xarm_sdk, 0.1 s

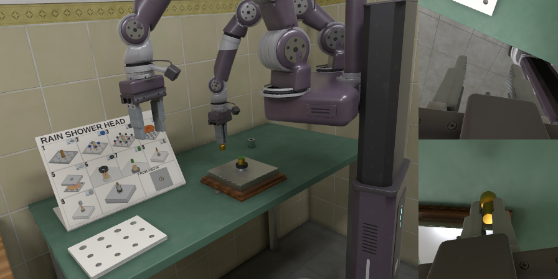R 432 -5 107, 2 0 -100, 1 -100 0, 15. L 261 492 311, 0 -1 -100, -1 -100 1, 52. Base. Camera -315 974 510, 61 -73 -31, -79 -61 -10
right.set_servo_cartesian([432.0, -5.0, 107.2, -179.9, -0.9, 0.7])
right.set_gripper_position(131)
left.set_servo_cartesian([261.3, 492.0, 311.2, 179.3, 0.0, -0.4])
left.set_gripper_position(473)
base.move(0.0, 0.0, 0.0)

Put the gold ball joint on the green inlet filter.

right.set_servo_cartesian([385.4, 24.4, 126.4, -179.7, -0.4, 0.7])
right.set_gripper_position(0)
left.set_servo_cartesian([261.1, 492.1, 311.2, 179.4, 0.0, -0.4])
base.move(0.1, 0.0, 0.0)
